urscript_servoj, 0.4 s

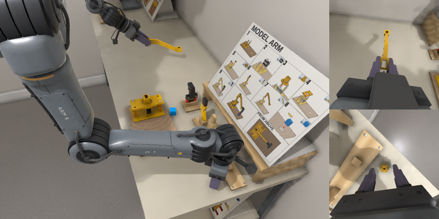R joints 2 0 14 86 -9 -89 -147, 433 -327 37, 0 1 -100, -60 -80 0, 49. L joints 55 82 -122 115 27 -25 75, 393 398 147, 74 -9 -67, -12 -99 0, 22. Torso joints 562. Base. Camera 140 -680 793, 21 67 -71, 95 -30 1
servoj([0.0339, 0.0068, 0.2369, 1.5080, -0.1626, -1.5463, -2.5718]) # right
rq_move(122) # right
servoj([0.9602, 1.4275, -2.1264, 2.0003, 0.4784, -0.4357, 1.3143]) # left
rq_move(195) # left
set_torso([0.562])
set_base([0.000, 0.000, 0.0000])

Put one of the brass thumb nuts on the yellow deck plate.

servoj([0.0386, 0.0181, 0.2272, 1.4432, -0.1646, -1.4857, -2.5620]) # right
servoj([0.9595, 1.4275, -2.1267, 2.0000, 0.4811, -0.4347, 1.3133]) # left
rq_move(254) # left
set_base([0.000, 0.000, -0.0001])
